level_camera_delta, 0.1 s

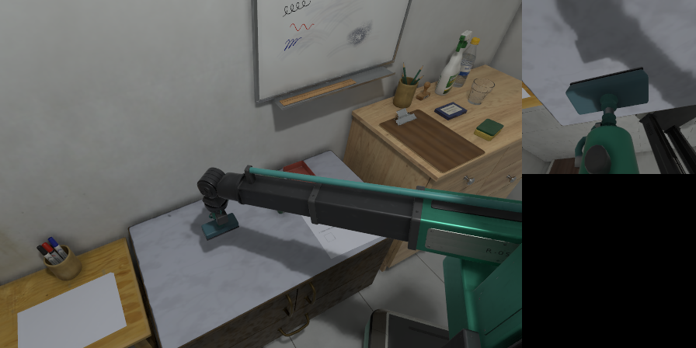R -141 831 602, 0 100 0, 89 0 46, 0. Camera 1521, -1 71 71, 100 2 0

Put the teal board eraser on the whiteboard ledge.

R537462525501500500500
